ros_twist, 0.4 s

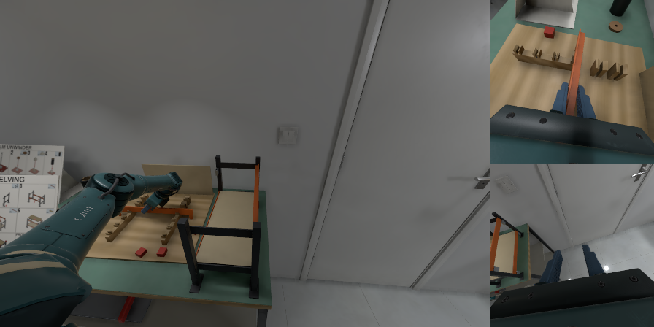R 406 -326 449, 75 14 -65, 21 -98 2, 40. L 460 669 55, -29 65 -70, 94 33 -8, 17. Base. Head 23 27. Camera 114 36 573, 82 35 -45, 39 -92 0

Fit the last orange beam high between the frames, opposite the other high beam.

right_twist: {linear: {x: 0.000, y: 0.000, z: 0.000}, angular: {x: 0.00, y: 0.00, z: 0.00}}
right_gripper: {position: 0.040}
left_twist: {linear: {x: 0.000, y: 0.000, z: 0.019}, angular: {x: 0.00, y: 0.00, z: 0.00}}
left_gripper: {position: 0.000}
cmd_vel: {linear: {x: 0.000, y: 0.000}, angular: {z: 0.000}}
head: {pan: 0.00, tilt: 0.00}
